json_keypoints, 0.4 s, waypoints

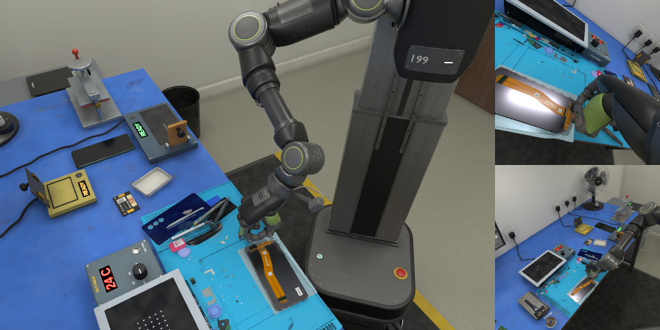R 434 -294 795, 8 12 -99, 42 -91 -7, 0, tips 18 44 97, 22 57 96, 6 51 61, -12 47 56, -26 45 51. Camera 934 -178 1502, -70 -19 -69, -26 97 -1
{"arm": {"points": [424.1, -308.1, 913.8, 430.0, -285.0, 795.7, 438.3, -303.1, 794.3], "thumb": [18.0, 43.7, 97.4], "index": [22.3, 56.7, 95.6], "middle": [6.4, 50.9, 61.1], "ring": [-12.1, 47.3, 55.8], "little": [-25.6, 44.9, 51.2]}}

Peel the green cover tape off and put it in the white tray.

{"arm": {"points": [424.0, -308.1, 923.1, 429.7, -285.0, 805.0, 438.1, -303.2, 803.6], "thumb": [20.0, 50.8, 92.7], "index": [23.7, 51.4, 91.7], "middle": [6.4, 51.0, 61.0], "ring": [-12.2, 47.4, 55.6], "little": [-25.5, 44.9, 51.2]}}
